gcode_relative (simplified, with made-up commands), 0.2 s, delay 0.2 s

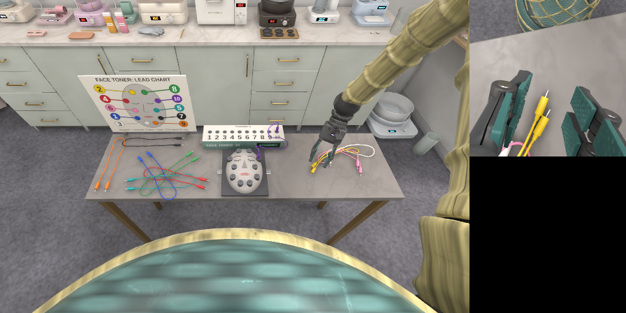R 646 -341 92, -38 23 -90, 51 86 0, 44. Base. Camera 124 -1 808, 60 0 -80, 0 -100 0

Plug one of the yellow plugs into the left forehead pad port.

G91 G1 X-1.5 Y-0.3 Z-13.8 A-0.1 B-0.2 C-0.4 S44.3
